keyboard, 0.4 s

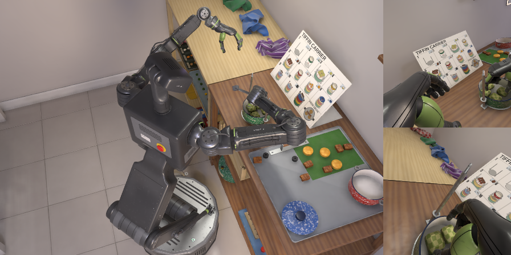R 256 1378 1208, -10 98 18, 44 -12 89, 41, tips 15 9 124, 15 85 125, 6 44 74, -10 40 66, -22 39 60. L 158 1218 1416, 18 89 -42, -98 19 -2, 60, tips 15 -9 125, 21 -85 125, 4 -84 125, -12 -85 122, -27 -87 109. Base. Camera 2286, -3 80 60, 100 4 0

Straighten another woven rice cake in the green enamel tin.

R> a3 f31 k2 q1 j2
